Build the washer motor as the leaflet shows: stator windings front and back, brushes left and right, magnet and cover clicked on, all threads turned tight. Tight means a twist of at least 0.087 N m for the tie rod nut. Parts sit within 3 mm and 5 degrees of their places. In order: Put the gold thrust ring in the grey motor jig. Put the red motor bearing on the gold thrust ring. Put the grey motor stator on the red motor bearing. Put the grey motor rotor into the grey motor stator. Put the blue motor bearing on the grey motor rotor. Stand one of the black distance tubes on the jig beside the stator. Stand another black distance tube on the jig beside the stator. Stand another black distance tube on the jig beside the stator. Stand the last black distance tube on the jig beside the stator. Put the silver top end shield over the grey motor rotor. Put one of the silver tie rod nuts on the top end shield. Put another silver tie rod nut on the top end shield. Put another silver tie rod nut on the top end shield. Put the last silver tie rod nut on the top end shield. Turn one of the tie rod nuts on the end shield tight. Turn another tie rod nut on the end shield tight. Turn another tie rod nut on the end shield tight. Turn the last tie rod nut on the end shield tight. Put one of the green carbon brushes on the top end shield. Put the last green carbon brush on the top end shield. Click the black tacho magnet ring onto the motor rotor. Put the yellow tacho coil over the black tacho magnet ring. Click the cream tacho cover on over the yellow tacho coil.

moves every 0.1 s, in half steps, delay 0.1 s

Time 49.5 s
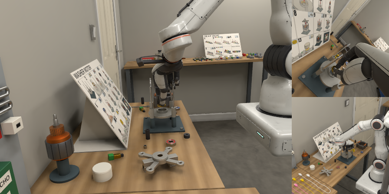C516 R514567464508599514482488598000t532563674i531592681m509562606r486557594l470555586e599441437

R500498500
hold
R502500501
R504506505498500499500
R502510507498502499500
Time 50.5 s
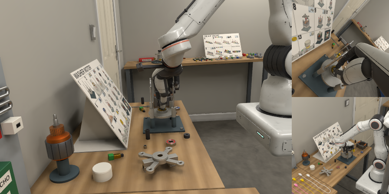C516 R514571465509599513482489598000t532563674i531592681m509562606r486557594l470555586e597442437

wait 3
R500500503
hold
hold
R502500501t500491503i500502500
Rt499484505i500504500
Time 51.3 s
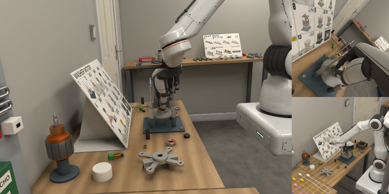C516 R514571465509599513482489598000t532563674i531591681m509562606r486557594l470555586e597442437

Rt499477506i500506501
Rt499478505i500503501
Rt499500500i500503499
Rt498511498i499506500
R502498501t498513497i499506499
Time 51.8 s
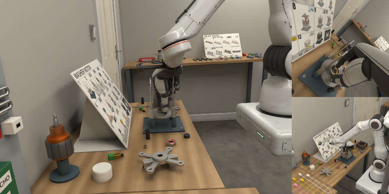C516 R514571465509599513482489598017t531540680i531596681m509562606r486557594l470555586e597442437

Rt498508498
Rt499504499i500502499
Ri500500499
Ri500499499
Ri500497499
R502496501i500497499
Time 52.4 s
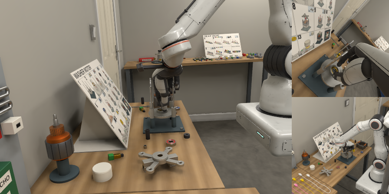C516 R514571465509599513482489598006t528554677i530601679m509562606r486557594l470555586e597442437

R502484501
R500470500
R500450500
R502434501
R502424501
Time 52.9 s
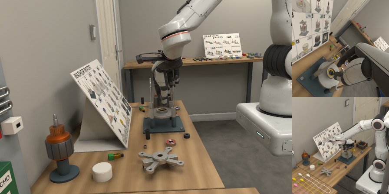C516 R514562465509599513482489598004t528554677i530599678m509562606r486557594l470555586e601441438

R502420501
R500420503
R500422503
R502438501
R502456501
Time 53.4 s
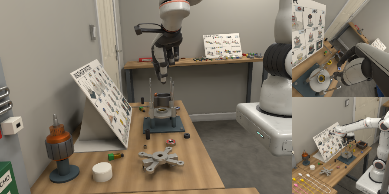C516 R514541466508599513482489598004t528554677i530599678m509562606r486557594l470555586e613440440

R499478502
hold
hold
hold
Rt500488500i500491500
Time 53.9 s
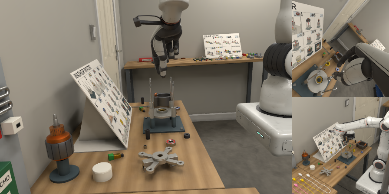C516 R514537466509599513482489598004t528554677i530599678m509562606r486557594l470555586e616440440

Rt503486500i501486497
Rt504472502i501486496
Rt503469502i500486496
Rt500469501i499486495
Rt499472498i499487494
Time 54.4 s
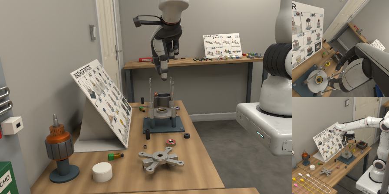C516 R514537466509599513482489598028t532521679i531579674m509562606r486557594l470555586e615440440

Rt498479498i499487494
Rt499486498i499487493
Rt499493499i498488493
Ri499492494
Ri500495496
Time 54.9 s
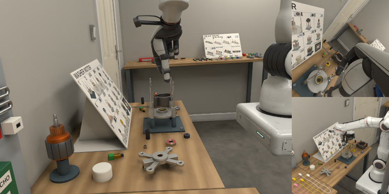C516 R514537466509599513482489598044t530494677i528558663m509562606r486557594l470555586e615440440

Ri500497497
R502500497
R510506483496504502500
R519516464492510504500i500500499
R528526441487514508500
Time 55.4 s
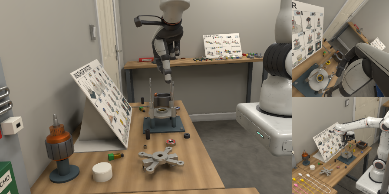C516 R515538463508599511484490598043t530493677i528554659m509562606r486557594l470555586e616440440

R536536425484518511500
R538546421482520511500
R536558427479520512500
R528574439478522513500
R519586451478522513500
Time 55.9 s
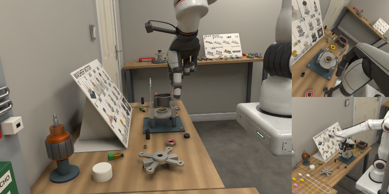C516 R524551442498600496503504600043t530493677i528554659m509562606r486557594l470555586e619440441

R509596467475522514500
R503600480475520514500
R492598491476518512500
R483592500478514509500
R482568504484510505500
